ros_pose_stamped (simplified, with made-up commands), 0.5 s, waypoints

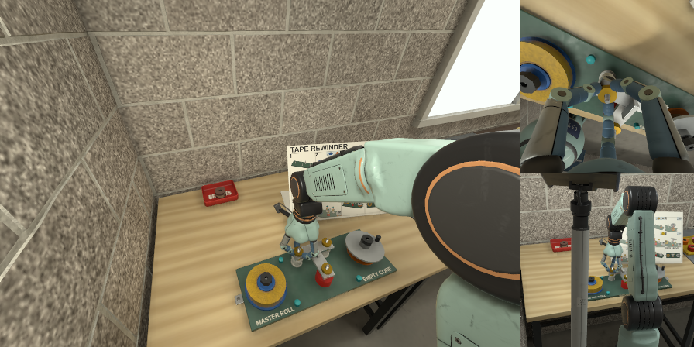R 424 68 69, -1 0 -100, 19 -98 0, 23, tips 0 -19 146, 18 3 146, -18 13 146. Base. Camera 65 205 619, 81 -5 -58, -6 -100 0
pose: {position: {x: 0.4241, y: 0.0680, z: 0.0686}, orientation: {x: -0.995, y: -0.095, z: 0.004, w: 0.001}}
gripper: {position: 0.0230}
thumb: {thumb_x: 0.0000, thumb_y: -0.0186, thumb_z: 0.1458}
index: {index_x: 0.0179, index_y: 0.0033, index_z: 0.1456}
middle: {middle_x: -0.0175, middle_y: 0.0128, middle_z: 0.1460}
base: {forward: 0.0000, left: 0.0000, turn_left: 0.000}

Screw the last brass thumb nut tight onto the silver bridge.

pose: {position: {x: 0.4237, y: 0.0660, z: 0.0687}, orientation: {x: -1.000, y: -0.019, z: 0.003, w: 0.001}}
gripper: {position: 0.0090}
thumb: {thumb_x: 0.0000, thumb_y: -0.0157, thumb_z: 0.1441}
index: {index_x: 0.0097, index_y: 0.0095, index_z: 0.1439}
middle: {middle_x: -0.0141, middle_y: 0.0071, middle_z: 0.1441}
